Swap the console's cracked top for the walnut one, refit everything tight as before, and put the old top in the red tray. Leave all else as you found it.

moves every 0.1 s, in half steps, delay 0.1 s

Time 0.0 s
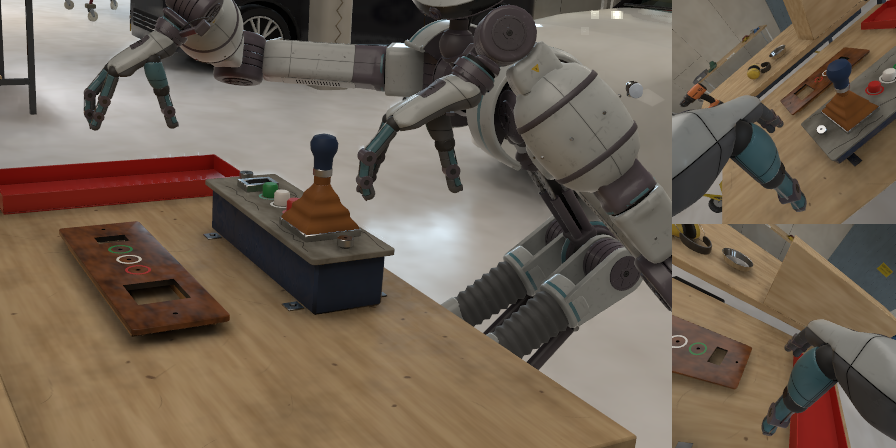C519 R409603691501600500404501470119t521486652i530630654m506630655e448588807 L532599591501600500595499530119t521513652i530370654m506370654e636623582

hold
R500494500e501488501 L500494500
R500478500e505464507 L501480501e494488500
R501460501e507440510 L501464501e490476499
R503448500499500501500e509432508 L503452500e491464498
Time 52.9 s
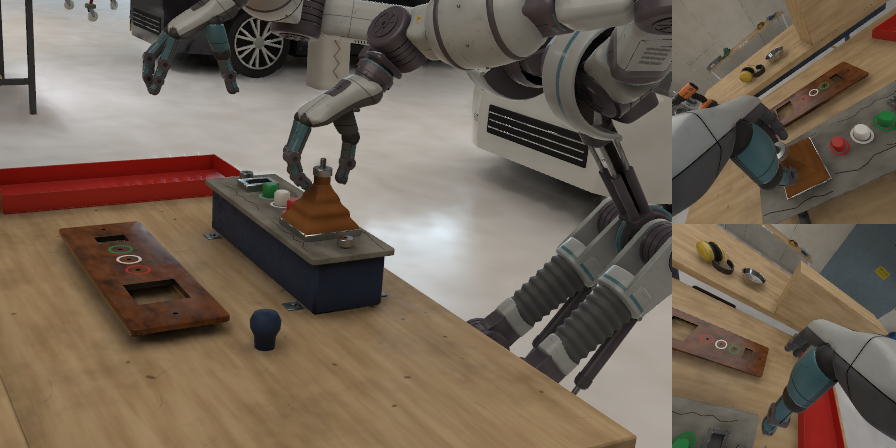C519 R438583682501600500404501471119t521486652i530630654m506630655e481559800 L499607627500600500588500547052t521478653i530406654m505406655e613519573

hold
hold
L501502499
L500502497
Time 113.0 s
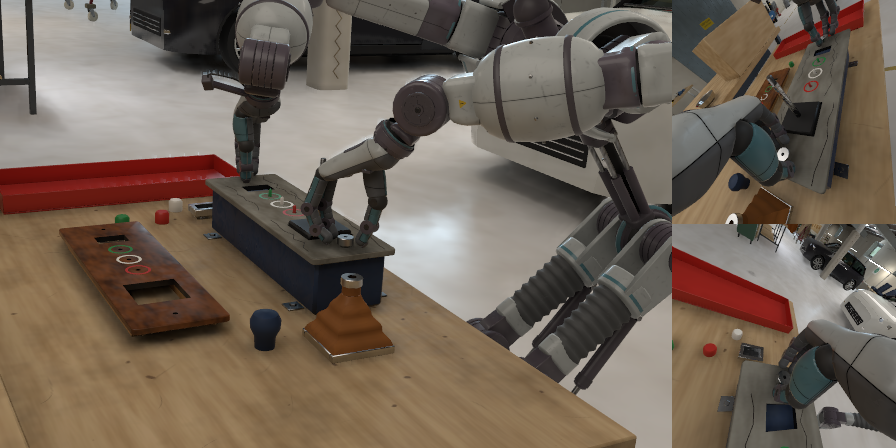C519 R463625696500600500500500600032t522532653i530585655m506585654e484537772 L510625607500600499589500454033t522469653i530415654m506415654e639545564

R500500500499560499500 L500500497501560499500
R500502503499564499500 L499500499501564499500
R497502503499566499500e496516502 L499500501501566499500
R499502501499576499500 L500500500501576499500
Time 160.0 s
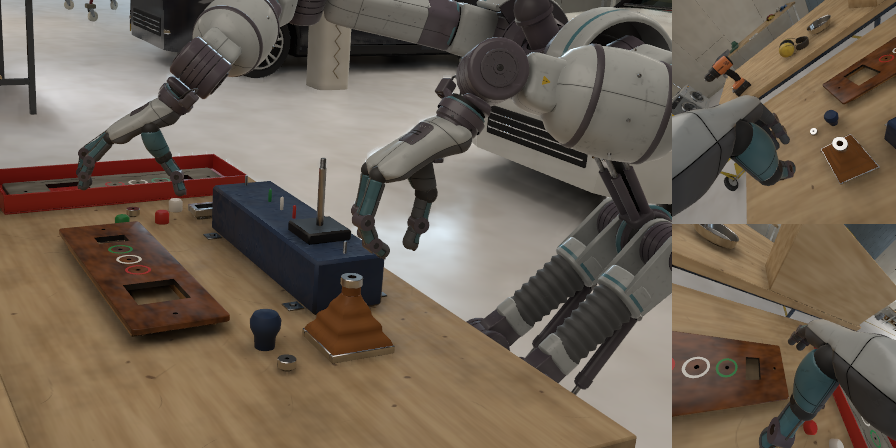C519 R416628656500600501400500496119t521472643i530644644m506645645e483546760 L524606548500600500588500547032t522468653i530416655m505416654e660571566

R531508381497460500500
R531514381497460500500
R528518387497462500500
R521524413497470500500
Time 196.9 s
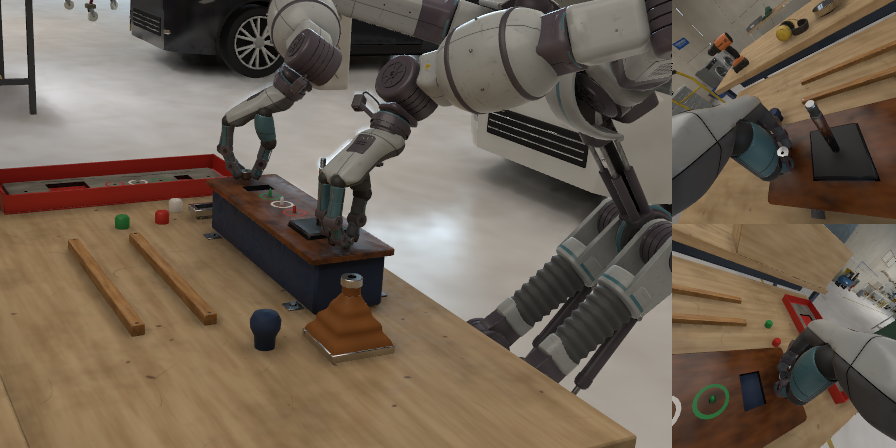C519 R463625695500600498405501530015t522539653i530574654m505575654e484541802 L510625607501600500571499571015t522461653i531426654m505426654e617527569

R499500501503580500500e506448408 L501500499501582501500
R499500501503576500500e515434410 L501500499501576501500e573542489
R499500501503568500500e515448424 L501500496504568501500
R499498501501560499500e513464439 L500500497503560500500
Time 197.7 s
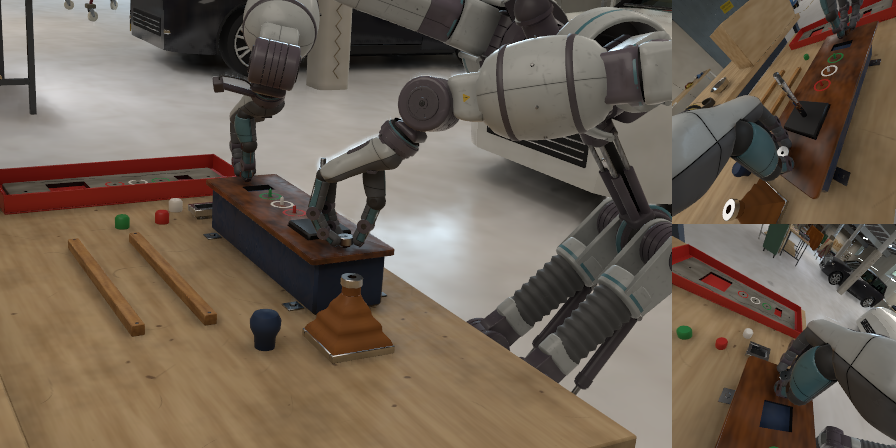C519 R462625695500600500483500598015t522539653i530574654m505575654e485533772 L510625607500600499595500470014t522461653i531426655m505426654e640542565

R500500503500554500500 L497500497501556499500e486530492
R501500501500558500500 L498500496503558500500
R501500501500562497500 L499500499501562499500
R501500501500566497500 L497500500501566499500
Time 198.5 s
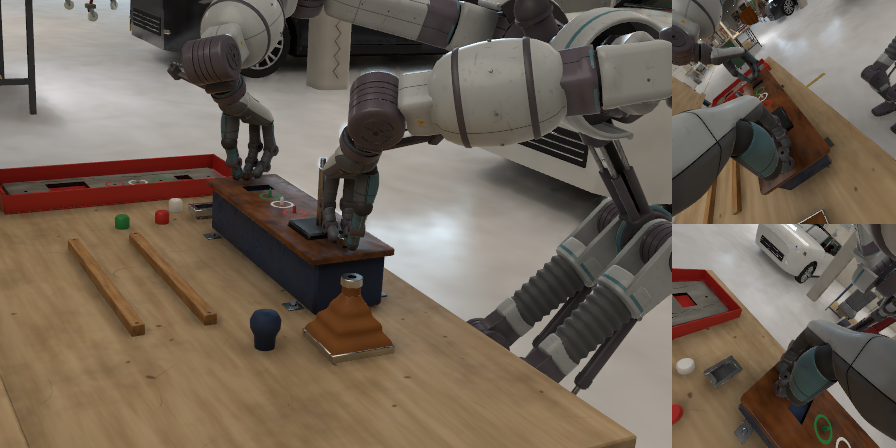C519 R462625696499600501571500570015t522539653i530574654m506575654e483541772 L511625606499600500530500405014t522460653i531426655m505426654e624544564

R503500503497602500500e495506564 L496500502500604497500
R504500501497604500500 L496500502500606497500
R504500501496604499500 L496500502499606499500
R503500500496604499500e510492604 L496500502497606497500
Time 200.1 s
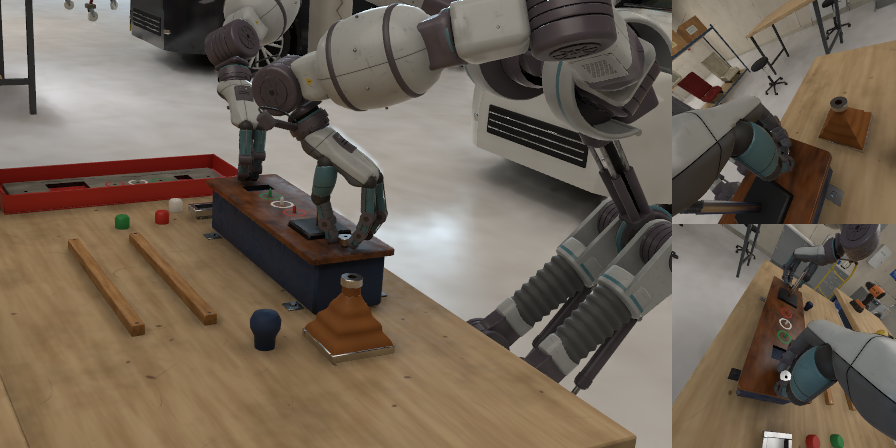C519 R464625696500600500525500403016t521539653i530574654m505576654e491527817 L510625606500600499403500522016t522461653i531424655m506425654e579531579

Re493522505 Li501500500
R500500500i500501500m500501500 L499500501500498500500i500499500m500499500
Rt500500499i500501500m500502500 L500500500501498501500t500501500m500499500
R500500500500484503500t500497500i500504500m500504500 L500500500501484501500t500504500i499497500m500496500
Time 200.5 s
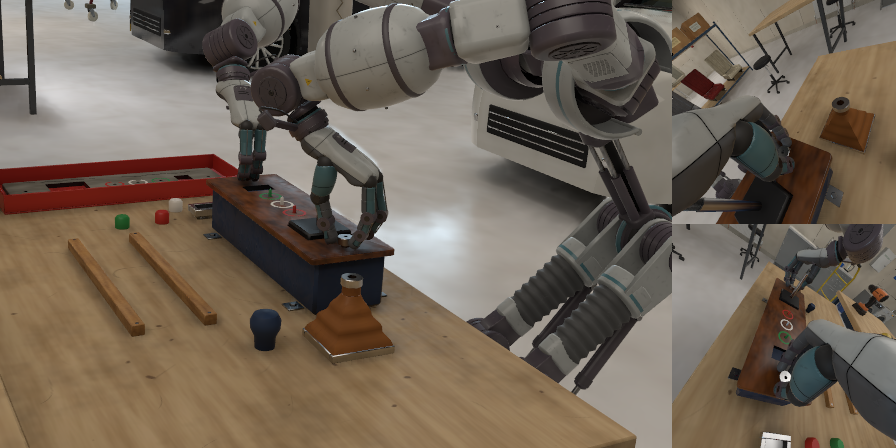C519 R464624696501600500527500404020t521536653i530576654m505578654e491530818 L510625606500600500402500520019t522462653i532423655m505423654e579531579

R499500501501448501500t500494500i499509500m500507500 L500500500500448500500t499508500i499492499m500492500
R496502502501414499500t500494500i499507500 L500500500501416499500t499506500i498491499
R494504500501398499500t500497500 L500502497503400500500t499503500i498495499
R497502497501394499500t501500500i500501500 L500502497501394501500i499500500
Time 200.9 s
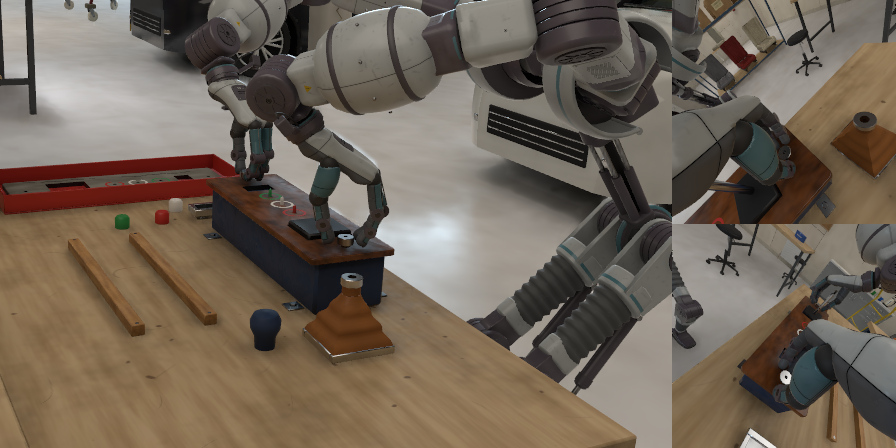C519 R463625697500600499573500432033t521531653i529584654m505584654e485542809 L510625606500600499406500467034t521469653i530414654m505416654e583534577

R500498497503394500500 L504500498501394501500t500499500
R501498499503394500500e484510390 L506498500504394501500
R500500500504394501500e493492390 L504498498504394501500
R499500499504394501500e497488394 L501500499503394503500
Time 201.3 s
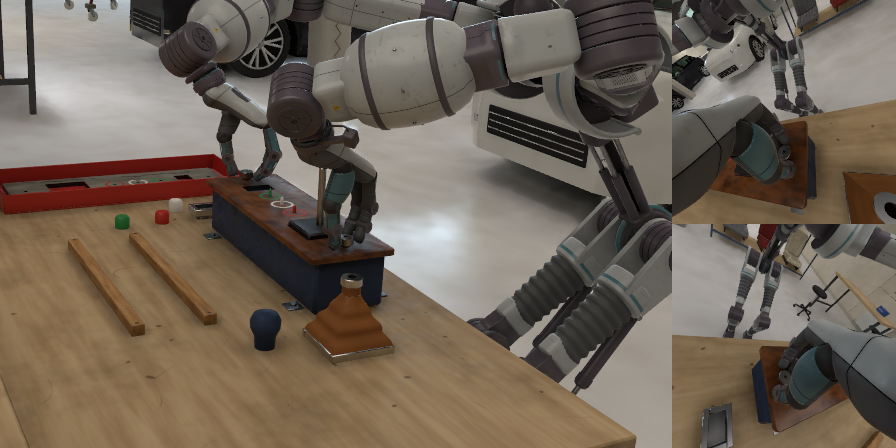C519 R463624696500600498600500505033t521531653i530584654m505584654e481545788 L510625606501600499458499409032t521468653i530416654m505415654e598537570

R497500497504394501500 L503500500503394503500
R497498497504394501500 L503498500503396503500
R500498497504400501500 L503498503503402503500
R500498497503406503500 L501498501502406504500
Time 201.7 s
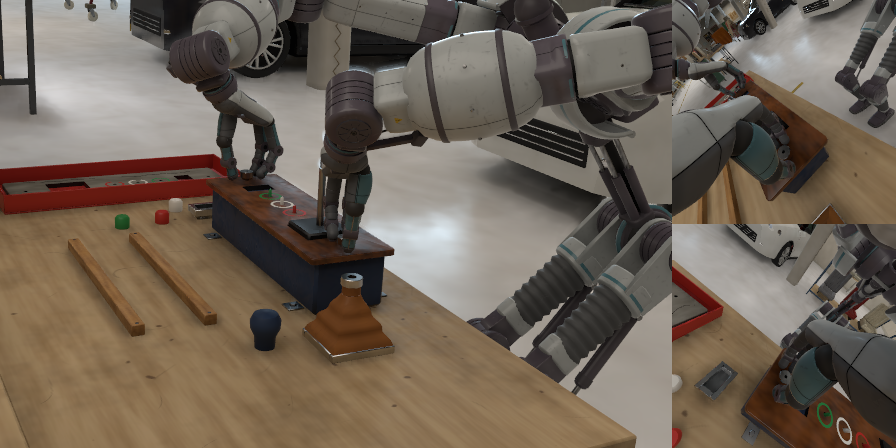C519 R462625696501600499568500573033t522531653i530584654m505585654e482544774 L510625606501600499533499406032t521468653i530416654m505415654e620540565

R499498499503416503500 L501498501502416504500
R501500499503426503500 L500500503502428504500e568514497
R500500497503432503500 L500500503500434503500
R499500499501438501500 L501500501500436503500e541502503
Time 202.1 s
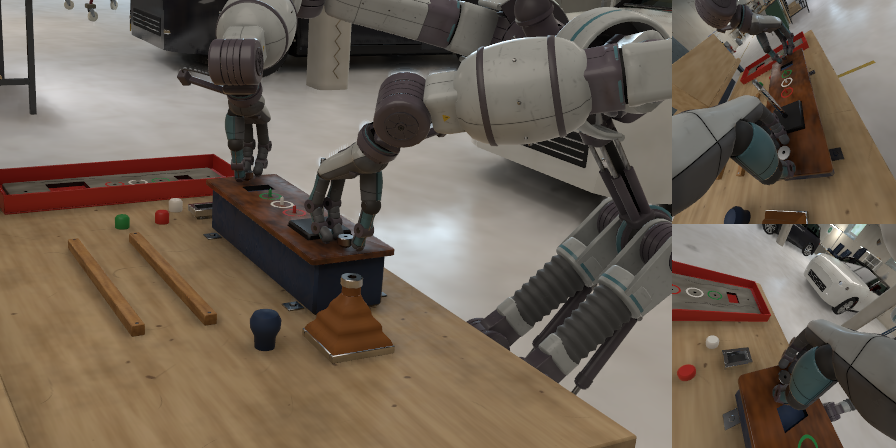C519 R462625696501600499523500597033t522531653i530584654m505585654e483541772 L510625606501600500576499434032t521468653i530416654m505415654e632542564

R500498497501442501500 L500498503500442503500
R501498499501446501500 L500500503500446500500
R500500500500446500500 L500500500500446500500e513484504
R500500500500446500500 L499500501499446501500e513506498
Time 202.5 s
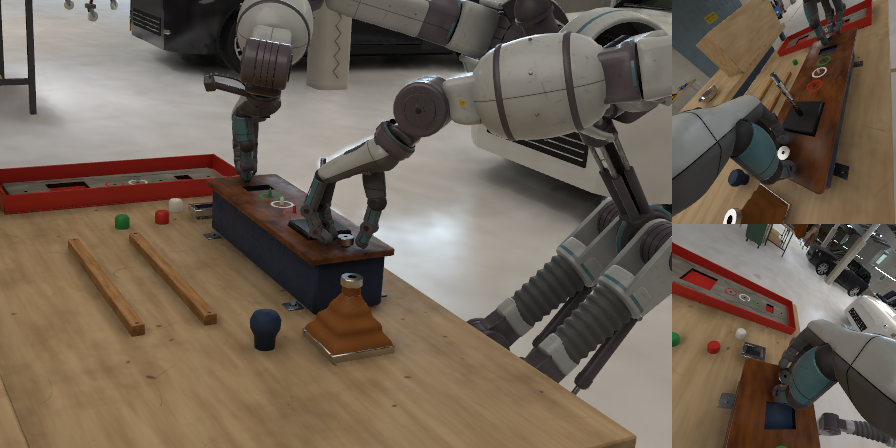C519 R462624695501600500474500597033t522531653i530584654m505585654e483537774 L510625606501600501598499478032t521468653i530416654m505415654e639539565

R501500499499444501500 L500500503499444501500e505526494
R501498499499442501500 L500500500499442501500
R503500500500442500500e506478535 L500500500499440501500e477492501
R501500501500436500500 L499498501499434501500
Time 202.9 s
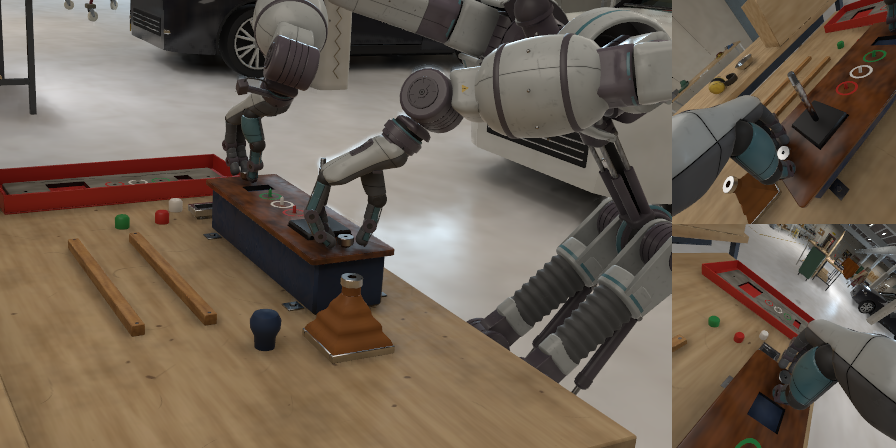C519 R463625695501600500435500576033t522531653i530584654m505585654e484533781 L510625606500600501598500521032t521468653i530416654m505415654e638541565

R500500500499430501500 L497500500497428500500
R500500500499424501500 L497500503499422499500
R501500501499414499500e510488583 L497500503499414499500
R501500501499406499500 L497500500499408499500
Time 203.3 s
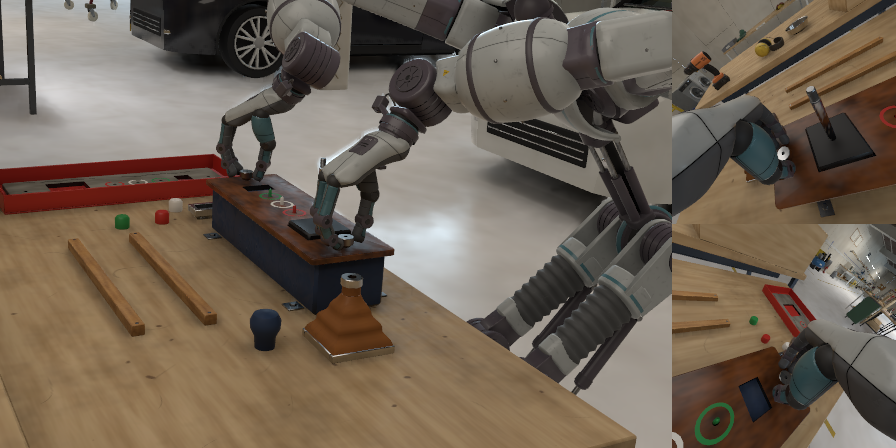C519 R463625695500600501404500527033t522531653i530584654m505585654e486530795 L510625606499600502569499572032t521468653i530416654m505415654e622529568

R501500501497402500500 L499500499499402499500
R503500503497400500500e520514611 L500502500497398497500
R503500503499404499500 L499502501498402496500
R500500503497410497500 L499500501498410496500
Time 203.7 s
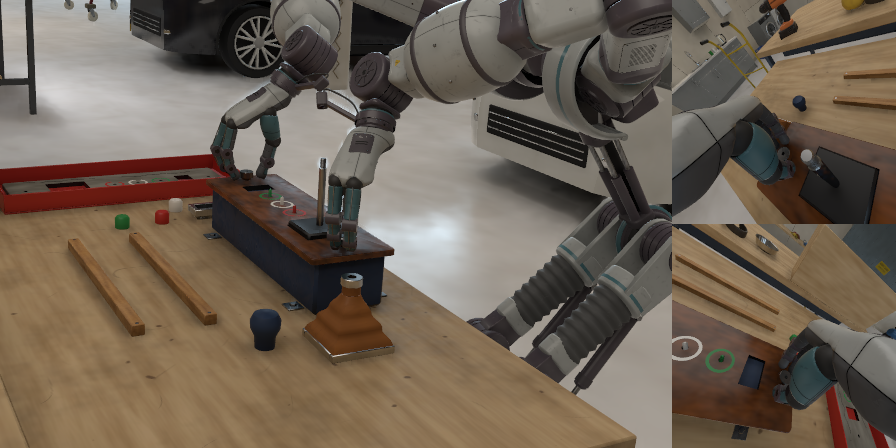C519 R464625695499600502411500455033t522531653i530584654m505585654e490531816 L509625606498600501502499600032t521468653i530416654m505415654e597520577

R500500503497422497500e518512566 L500500500498422496500e422496531
R499500501497434497500 L500502500500434497500
R500498500497442497500 L501502499500440497500
R500500500497448497500 L501500499500448497500
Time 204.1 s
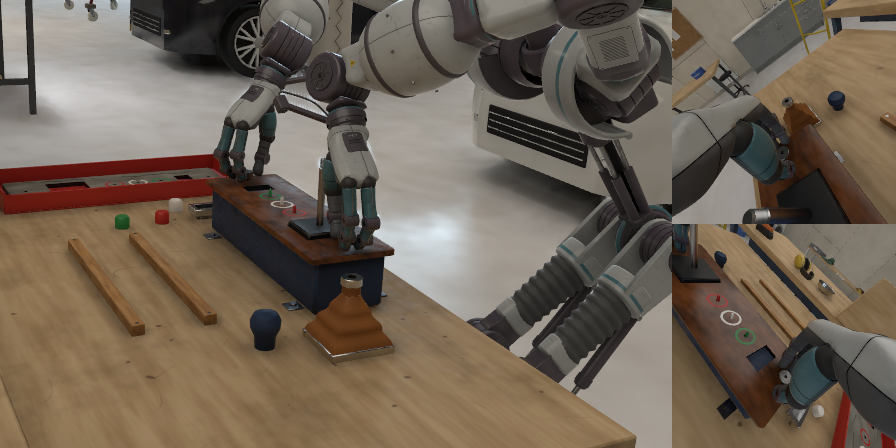C519 R464625695499600501446501416033t522531653i530584654m505585654e492533825 L509625606499600500451500587032t521468653i530416654m505415654e585519582

R496500502497470497500e503502511 L499500501500468497500
hold
R501500499499500499500 L503500500501498499500
hold
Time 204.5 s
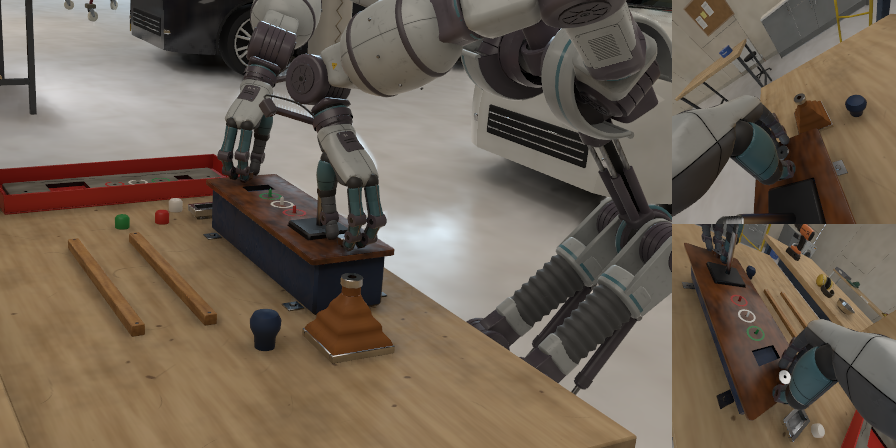C519 R464625695500600500458500409033t522531653i530584654m505585654e493533827 L509625606500600500439500579032t521468653i530416654m505415654e582520583

hold
R497500500500502500500t500501500i500499500m500499500 L499500501500504500500t500498500m500501500
R497500500500506500500t500505500i500496500m500496500 L497500500500506500500t500495500i500504500m500505500
Ri500496500 Lt500495500
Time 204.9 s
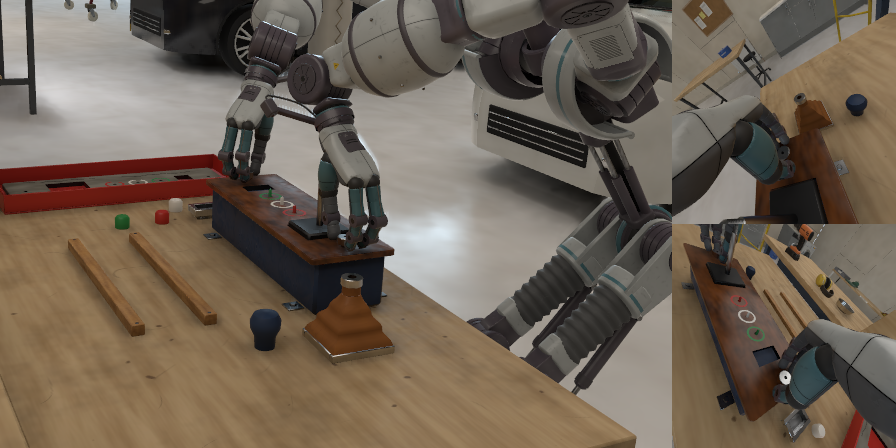C519 R463625695500600500456500410030t522533653i530583654m505583654e493533826 L509625606500600500440500580029t522466653i530417654m505417654e582519583

Rt500504500i500495500m500496500 L501500499500502500500t500495500i500504500m500505500
R501500499500502500500t500503500i500495500m500496500 L501500501500502500500t500496500i500504500m500505500
R500500500t500503500i500495500m500496500 L500500500500502500500t500501500i500504500m500505500
Rt500499500i500495500m500496500 L500500500500502500500i500501500m500505500
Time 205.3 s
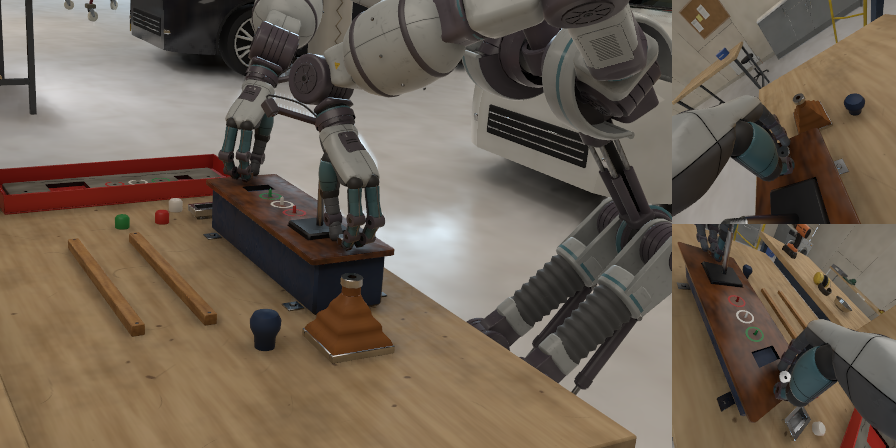C519 R464625695500600500455500411020t522537653i530577655m505578654e493533826 L509625606500600500442500581020t522462654i530421655m505423654e582519583

R500500500500506500500i500499500m500496500 L500500500500506500500t500498499m501500500
R500500500501528499500t500501500i500499500m500501500e493528505 L500500500500528500500t501488497i500505498m501502498
R500500500501550499500t501511498i500494498m500499499e486554503 L499500501500550500500t501480495i500511497m501505498
R500502500499562501500t502520495i500488496m501495498e483558495 L499500501500562500500m500506498
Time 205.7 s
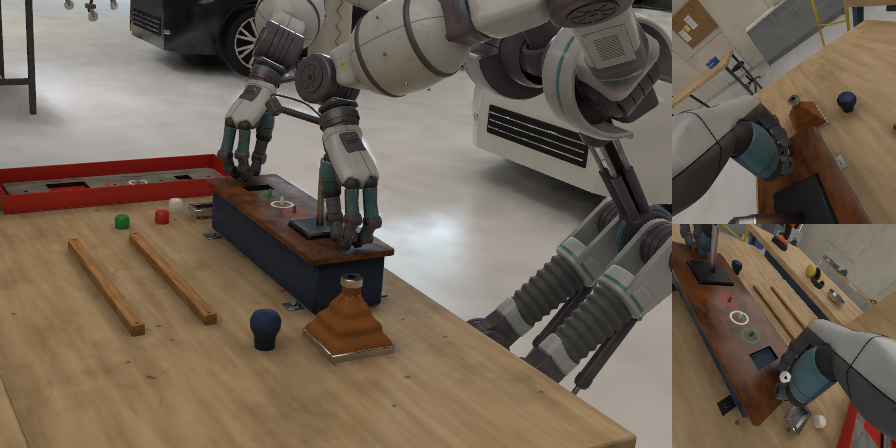C519 R464625695501600501438501421018t521537653i530576655m505577654e491539827 L509625606500600500459500591016t522460653i530423654m506424654e586519582

R499500499499572501500t502524492i499483494m501492497 L500500500500572500500t501481494i500511497m500507497
R497500497500584500500 L501500499499582501500t502479493i499512496m500508496
R497500497501592501500i499482494m500491497 L501500499499592501500t502478492i499513495m501508496e596524458
R497500497501600501500t502523493m500492497 L501500499500600500500m501508497
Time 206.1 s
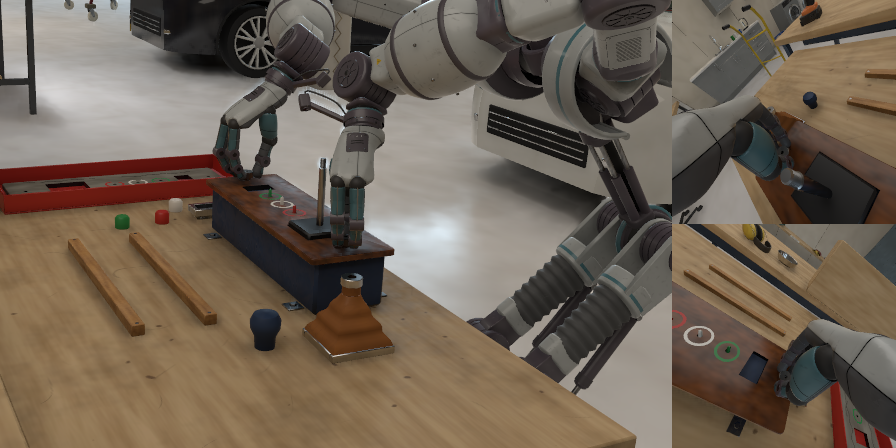C519 R463625695501600499404501471015t522539653i530575655m506575654e487543816 L509625607501600500519500598015t522460653i530424654m505425654e600521575

R497500497501602501500e477486389 L503500497501600501500
R497500500503596500500 L501500499501596501500t501477492i499512496
R497500500503592500500 L501500499501592501500
R497500500503586500500e496476404 L500500497501586501500
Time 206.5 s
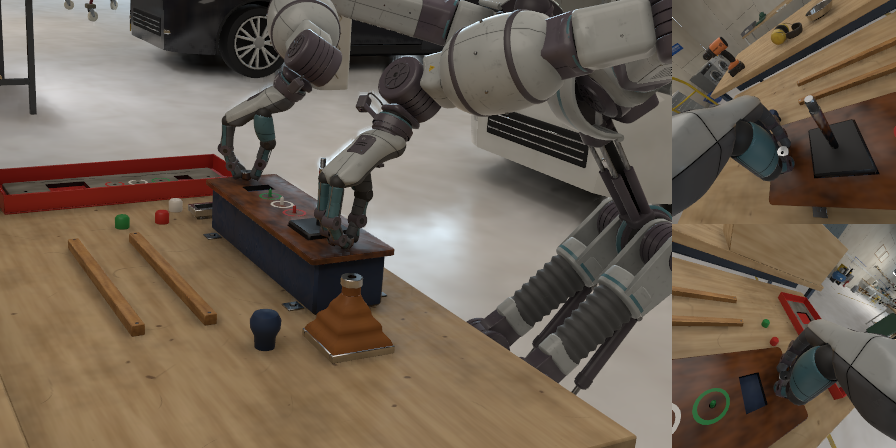C519 R463625695500600498406501535015t522539653i530574655m505575654e483542800 L510625607501600499574499567015t523460653i530425654m505425654e619529569

R500500500504580498500e509440405 L500500497501580501500
R500500500504574498500e515436413 L500500497503574503500e562542492
R499500501503564500500e516450430 L500500497503566503500
R500500503501558499500e512468446 L500500497501558501500
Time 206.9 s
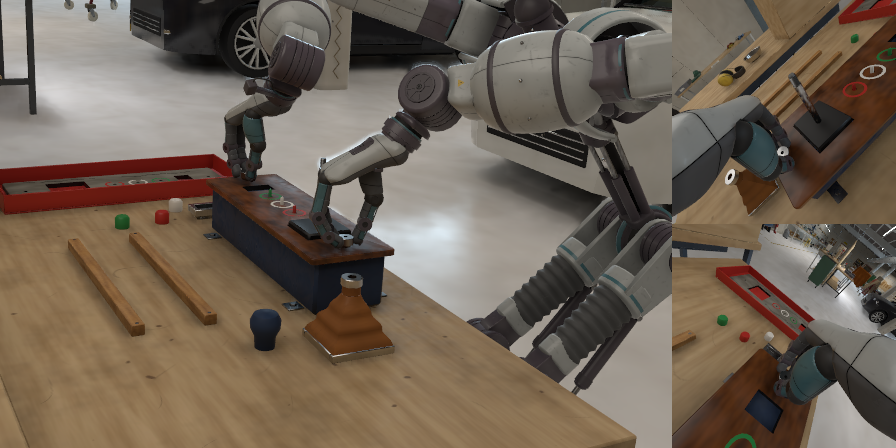C519 R462625695500600500446500584015t522539653i530574655m505575654e485531778 L510625607501600499600500508015t523460653i530424654m505425654e638540565

R500500503501556499500 L498500496503556500500
R499500501500556500500e493526478 L497500497503556500500
R501500501500556500500 L497500497501554501500
R500500503500554497500 L497500497500554500500e484518496
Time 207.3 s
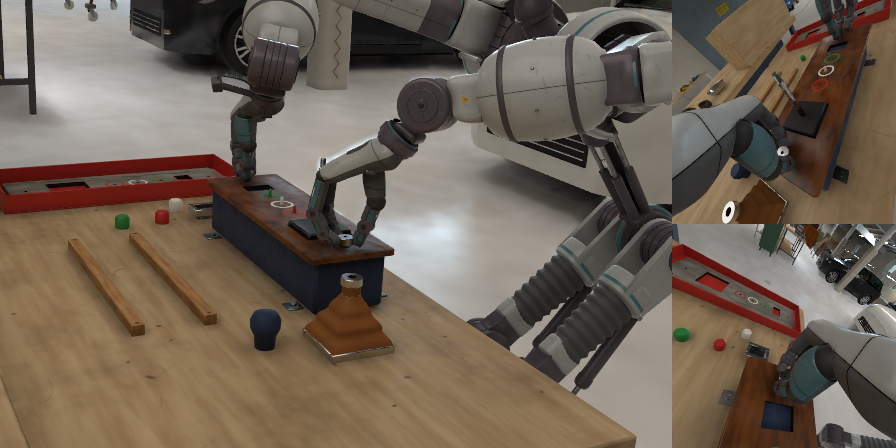C519 R462625695499600500486500599015t522539653i530574655m505575654e484534772 L510625607500600499594500467015t523460653i530424654m505426654e640542565

R501500501500554497500 L497500497501556499500
R501500501499558499500 L497500497501558499500
R501500501499562499500t500523492 L496500499501562499500
R501500501499566499500e496516502 L496500499501566499500
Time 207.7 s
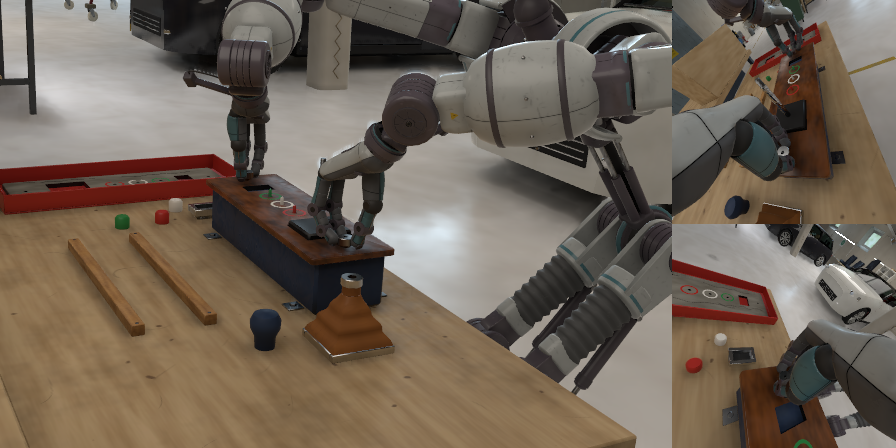C519 R462625696499600500530500595015t523539653i530574655m505575654e483539771 L511625606500600499571499429015t523460653i530424654m505426654e633544564

R501502501499574499500 L496500499501574499500t498477492i500512496m501506497
R501500501499582499500 L497500500501584499500
R501500501499590499500e494516533 L496500499500592497500
R503502503499598499500 L494500500500598497500
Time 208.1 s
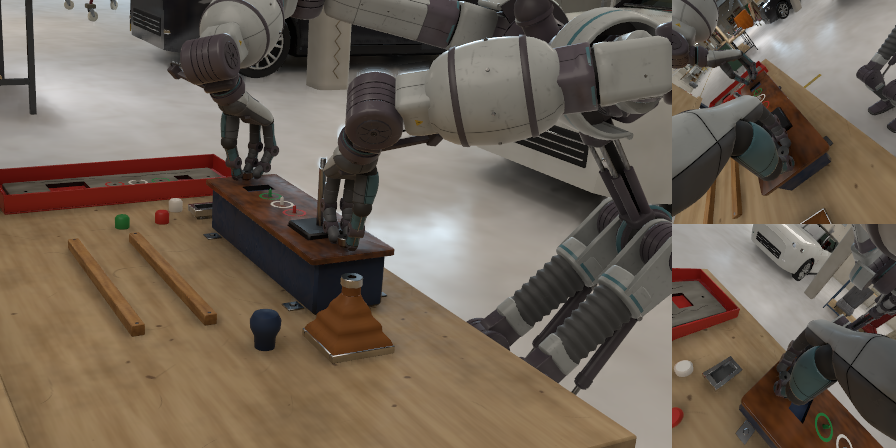C519 R462625696499600501579500561015t522539653i530574655m505575654e482542774 L511625606499600499517500401015t523460653i531424654m506425654e617541565

R504502501499604499500 L496500502500604497500
R503502500497604497500e501504585 L494500503500606497500
R503500500496604499500 L494500503498606496500
R503502500497604500500 L496500504497606497500
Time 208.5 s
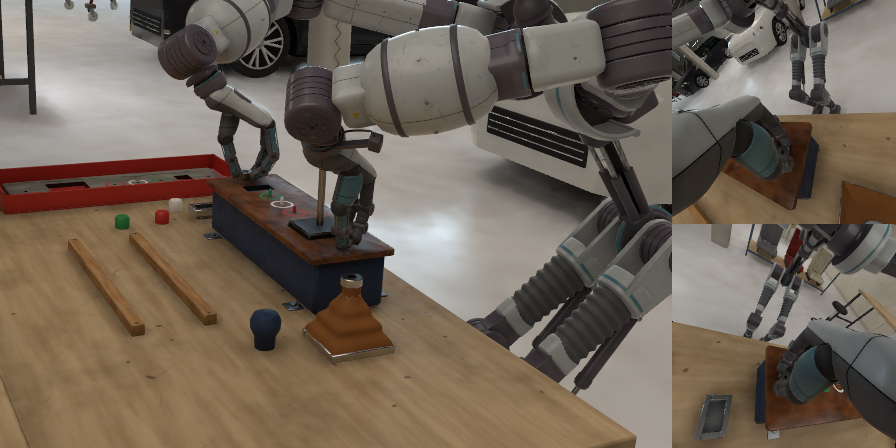C519 R463625696500600501599501487015t522539653i530574655m505574654e482543791 L510625605498600501442500419015t522460653i531424654m506425654e595538571

R503502500497604500500e518480607 L496500504497604497500
R501500499497604500500 L496500504497604497500
R501502499496604502500 L497500503497606497500
R501500499496606502500i499484494m501494498e537440578 L497500503497606497500
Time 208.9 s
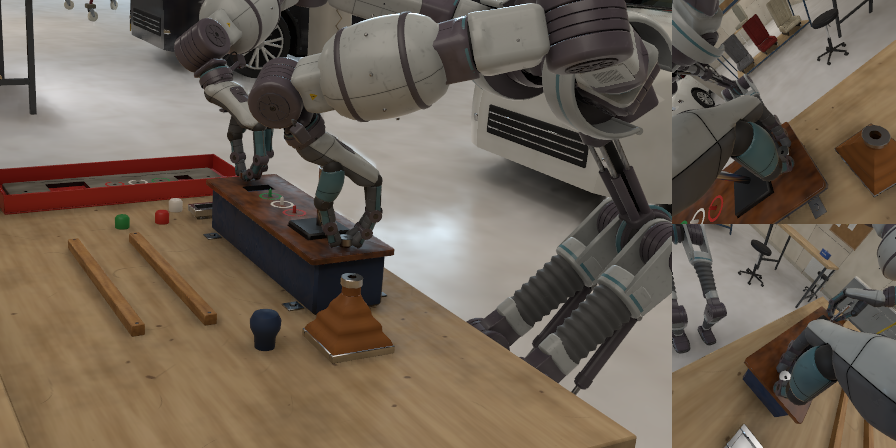C519 R464625696500600502560502420015t522539653i530574655m505574654e487536811 L510625605499600501401499484015t522460653i531424654m506425654e582534577

R501500499494586500500 L499498504497586497500
R500500500496542502500 L500498503496544499500
hold
R499500499t501522493i499486495
